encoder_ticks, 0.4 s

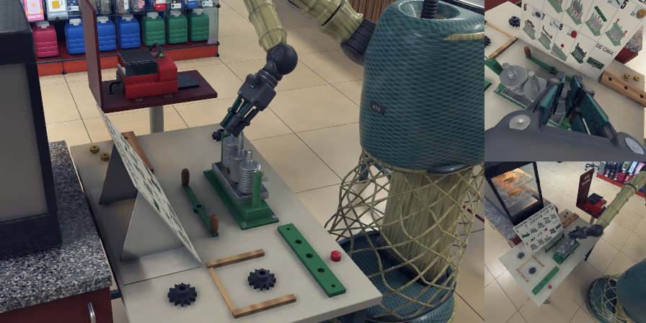R joints 135 35 50 133 58 59 103, 681 -74 200, 72 6 -69, 8 -100 0, 13. Torso joints 543. Base. Camera 1485 1159 969, -48 -71 -51, -84 54 4
3584,2444,2619,3557,2712,2719,3222,13,543,0,0,2048

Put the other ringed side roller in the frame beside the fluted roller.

3576,2443,2616,3560,2699,2721,3232,0,544,0,0,2048
